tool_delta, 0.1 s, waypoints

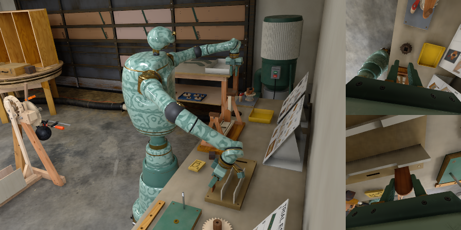R 129 803 1022, -39 90 19, -44 0 -90, 40. L 401 566 1921, 0 100 0, 90 0 -45, 24. Base. Camera 872, -3 41 91, 100 7 0

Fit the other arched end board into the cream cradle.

R489498478500500499490 L499500501500500500500 B500500500
